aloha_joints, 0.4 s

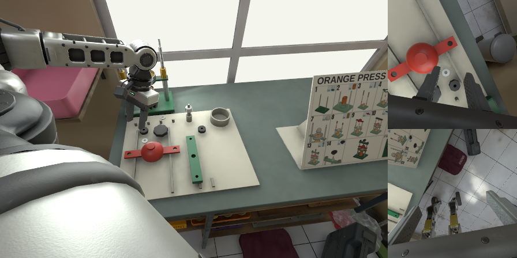R joints 124 33 -109 73 -63 99 -143, 505 -212 407, 0 0 -100, 0 -100 0, 110. L joints 69 87 -86 106 87 -92 28, 280 458 128, -33 6 -94, -13 98 11, 41. Torso joints 468. Base. Head 41 48. Camera 99 52 539, 50 44 -74, 66 -75 0
[1.197, 1.523, -1.509, 1.850, 1.514, -1.611, 0.487, 0.37, 2.170, 0.580, -1.908, 1.278, -1.101, 1.722, -2.492, 1.00, 0.468, 0.000, 0.000, 0.000, 0.722, 0.837]

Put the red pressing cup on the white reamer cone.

[1.179, 1.569, -1.496, 1.942, 1.592, -1.483, 0.789, 0.37, 2.169, 0.580, -1.908, 1.277, -1.101, 1.721, -2.493, 1.00, 0.468, 0.000, 0.000, 0.000, 0.721, 0.837]
